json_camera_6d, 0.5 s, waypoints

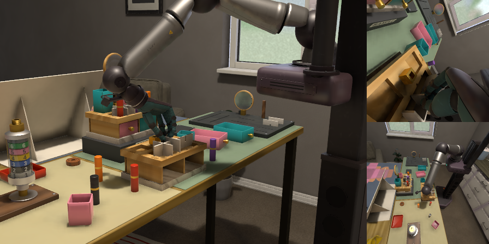R -58 45 1225, 38 92 5, 54 -27 80, 0, tips 16 39 124, 22 53 126, 4 53 125, -12 48 121, -28 49 110. Base. Camera 452, 1 -97 -24
{"arm": {"position": [-0.058, 0.045, 1.225], "rotation": [-0.750, 0.280, 0.599, 0.538, -0.269, 0.799], "gripper": 0.000, "thumb": [0.016, 0.039, 0.124], "index": [0.022, 0.053, 0.126], "middle": [0.004, 0.053, 0.125], "ring": [-0.012, 0.048, 0.121], "little": [-0.028, 0.049, 0.110]}, "base": [0.000, 0.000, 0.000]}

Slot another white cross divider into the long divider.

{"arm": {"position": [-0.058, 0.050, 1.226], "rotation": [-0.750, 0.280, 0.599, 0.538, -0.269, 0.799], "gripper": 0.000, "thumb": [0.017, 0.056, 0.118], "index": [0.020, 0.040, 0.121], "middle": [0.004, 0.048, 0.123], "ring": [-0.012, 0.047, 0.121], "little": [-0.028, 0.049, 0.110]}, "base": [0.000, 0.000, 0.000]}
